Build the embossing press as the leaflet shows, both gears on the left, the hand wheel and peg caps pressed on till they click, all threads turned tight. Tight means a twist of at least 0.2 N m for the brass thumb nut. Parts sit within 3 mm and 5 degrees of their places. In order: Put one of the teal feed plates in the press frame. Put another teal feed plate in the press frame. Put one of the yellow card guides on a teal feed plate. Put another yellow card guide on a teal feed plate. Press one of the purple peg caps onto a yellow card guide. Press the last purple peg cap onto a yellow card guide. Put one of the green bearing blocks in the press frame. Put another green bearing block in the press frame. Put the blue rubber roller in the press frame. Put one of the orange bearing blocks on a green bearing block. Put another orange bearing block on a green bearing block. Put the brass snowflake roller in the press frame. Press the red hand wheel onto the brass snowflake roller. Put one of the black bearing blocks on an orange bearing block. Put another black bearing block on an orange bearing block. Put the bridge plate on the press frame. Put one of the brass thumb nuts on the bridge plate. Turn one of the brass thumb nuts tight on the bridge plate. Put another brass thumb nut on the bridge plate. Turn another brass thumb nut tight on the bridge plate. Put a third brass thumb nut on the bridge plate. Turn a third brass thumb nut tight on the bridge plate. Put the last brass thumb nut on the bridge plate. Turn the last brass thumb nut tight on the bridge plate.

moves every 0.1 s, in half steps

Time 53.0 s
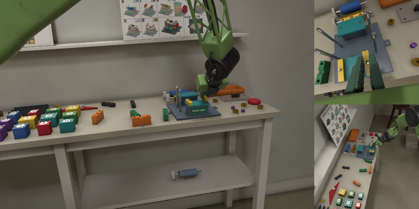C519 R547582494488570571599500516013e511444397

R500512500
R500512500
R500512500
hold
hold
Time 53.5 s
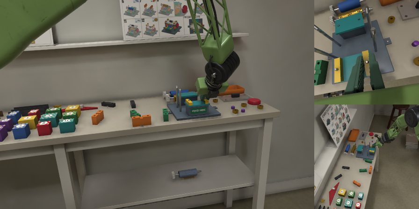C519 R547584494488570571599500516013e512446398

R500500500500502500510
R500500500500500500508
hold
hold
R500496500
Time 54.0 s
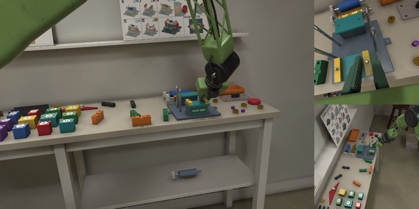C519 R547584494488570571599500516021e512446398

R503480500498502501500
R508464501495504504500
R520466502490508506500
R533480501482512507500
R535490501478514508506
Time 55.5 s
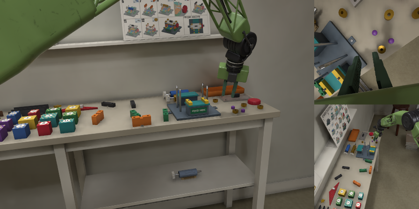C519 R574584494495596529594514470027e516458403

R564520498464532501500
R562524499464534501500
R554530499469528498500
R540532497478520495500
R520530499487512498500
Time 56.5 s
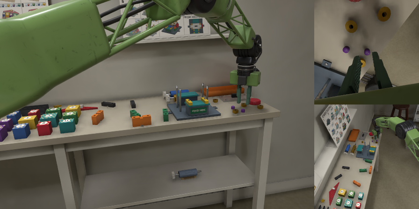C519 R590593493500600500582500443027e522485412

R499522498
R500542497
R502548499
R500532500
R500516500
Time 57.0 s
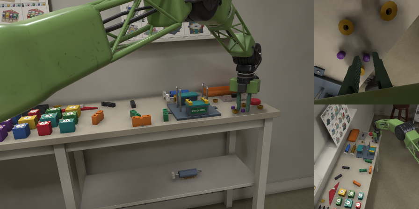C519 R590602493500600500582500443027e523489413

hold
R500500500
R498500501500500500473
R500500500
hold
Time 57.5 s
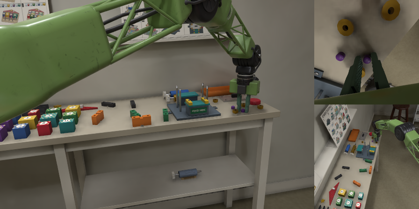C519 R590603493500600500582500443016e523490413

hold
hold
hold
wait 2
R493478501500496500500
R480454498500490500500
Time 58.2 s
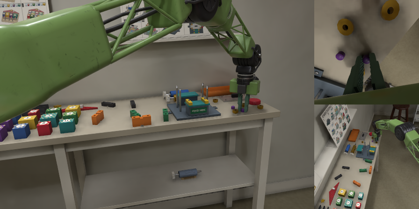C519 R590601493500600500583500444015e523488413

R448442495500474500500
R417446492500456500500
R394446490500444500500
R385442488500438500500
R392448487498442501500
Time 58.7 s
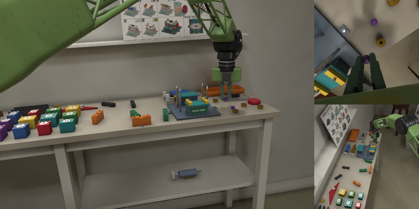C519 R567586491500600501598500482015e509462411

R403454491498448501500
R424472494498458501500
R442486494498468501500
R468506496498482501500
R486520499
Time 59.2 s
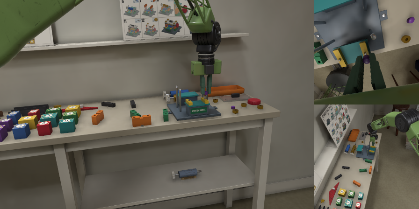C519 R549580488500600500599500517015e498448410

R496518501501498502500
hold
R500498500500500500500
R500500500
R500502500
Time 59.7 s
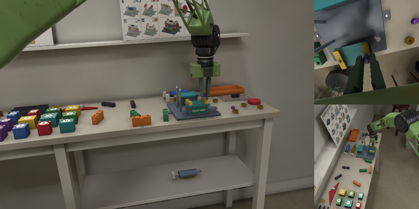C519 R548582489499600500598501518015e498449411

R501504502
R503506503
R501510502
R500508500
R500510500
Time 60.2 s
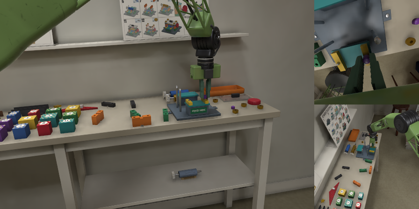C519 R548584489500600500598501518015e498451412

R500510500
R500510500
R500512500
hold
hold
R500508500
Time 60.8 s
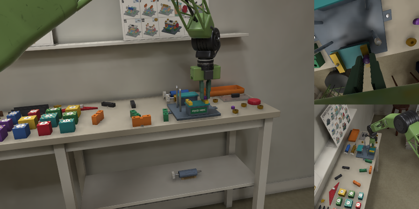C519 R548585489500600500598500518015e499451412

R500504500
R500500500
R500496500
hold
hold
R500500500
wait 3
R500500500500500500510
R500500500500500500508
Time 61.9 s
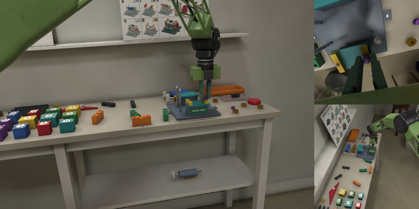C519 R548585489500600500598500518023e499451412

hold
hold
R500492500
R504470502
R515456508500504500500
R536466517500508500500
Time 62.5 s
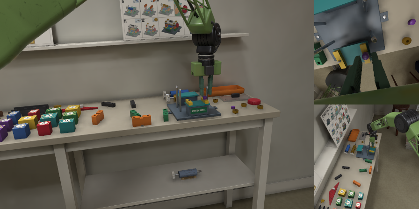C519 R550579490500600500599500517023e498449411

R557494527500512500504
R582520538500518500500
R597536543500522500500
R600544543500522500500
R589544540502520499500
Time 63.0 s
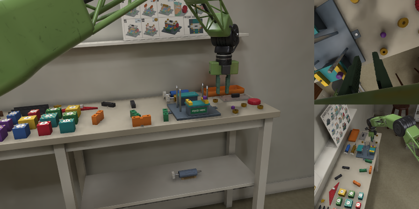C519 R571583500499600499600501500027e510471415

R570542532502516499500
R548540522502510499500
R523534512
R508524503502502499500
R503512500
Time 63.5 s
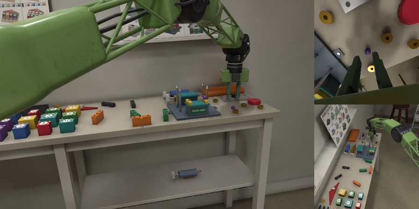C519 R582593505500600500600500492027e517490418

R500504500
hold
hold
R502524499
R503544497
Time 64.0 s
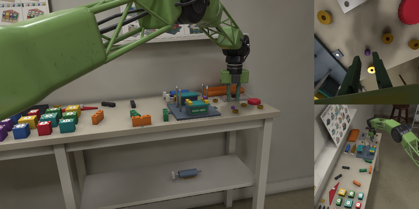C519 R582595505500600500600500492027e517491418

R503548497
R502532499
R500516500
R500508500
hold
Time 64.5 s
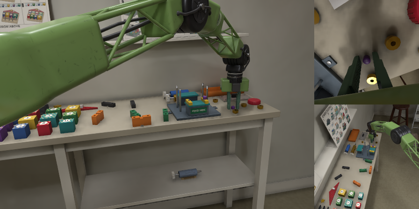C519 R583603504500600500600500492027e518496419

R500498500500500500473
hold
R500500500
hold
hold
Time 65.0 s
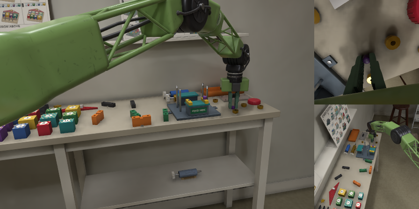C519 R583602504500600500600500492015e518496419

hold
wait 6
R502476493
R504450483
R506420464
R502410451
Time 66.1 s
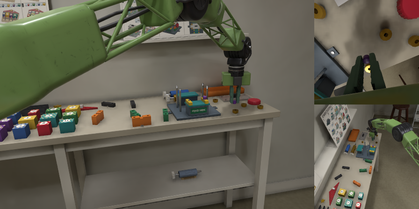C519 R583593500500600501600500492015e518486416

R481414447498496501500
R452434457498492501500
R414464471497488500500
R385480480497484500500
R374492484498482501500
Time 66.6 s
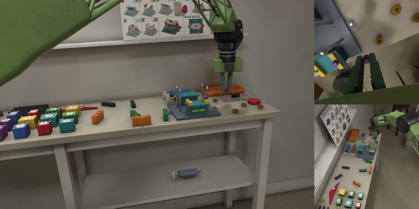C519 R567578490500600500600500500015e507457409

R373496487501482502500
R379496488500482500500
R387498488498484501500
R410504490498488501500
R435514492498490501500
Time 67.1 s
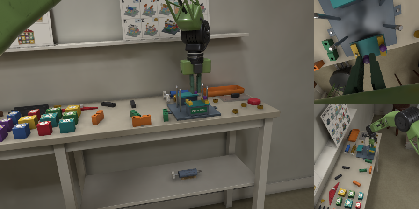C519 R536578486500600500599500515015e491441410

R463522497
R486524499
R497516500
hold
R500500500
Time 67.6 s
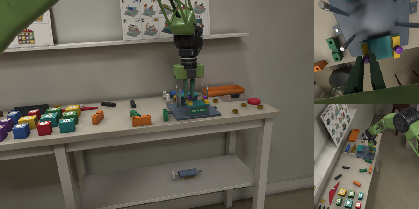C519 R531582486500600500598500518015e489442411

hold
hold
R501502502
R501506502
R501510502
R500510500
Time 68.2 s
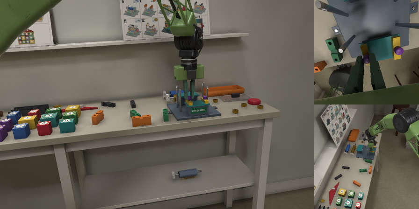C519 R532583486500600500598500518015e489443412

R500510500
R498512501
R498512501
R500514500
R500514500
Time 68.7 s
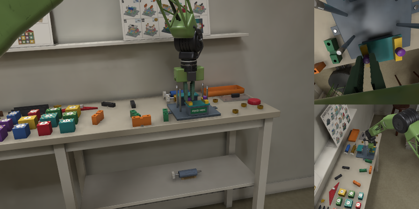C519 R532585486500600500598500518014e489443412

hold
R500510500
R500506500
R500502500
R500498500
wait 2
R501498502500500500510
R501498502500500500508
hold
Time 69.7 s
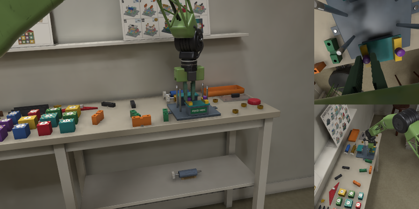C519 R532584486500600500598501518022e489443412

hold
R497488500
R497466500500504500500
R492454499500514500500
R486458499500528500500
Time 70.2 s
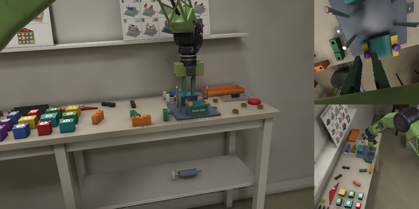C519 R531578486500600500599500513023e488439410

R477476501500546500540
R469492500500562500540
R463504500500574500540
R462508498500578500540
R460508500498578501540
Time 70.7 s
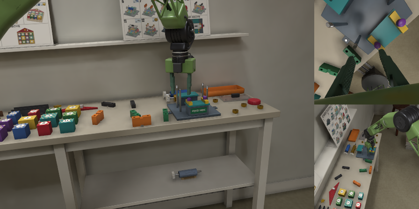C519 R522576486500600500590500456063e482435410

R460508500498578501527
R460508500500578500500
R462508498500576500500
R463508500500574500500
R467510502500568500500
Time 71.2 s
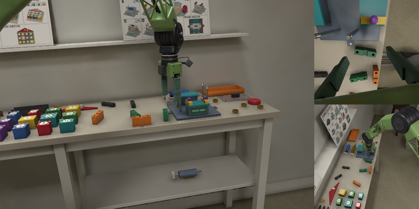C519 R512578486500600500538500407090e477434412

R470514499500558500500
R479532500500542500500
R487546500500528500500
R493544501498514501500
R497530500
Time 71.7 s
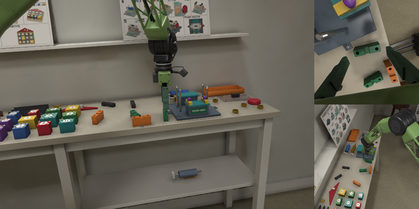C519 R507587486500600500503500400090e475438415

R500514500
hold
hold
R499518498
R499536498
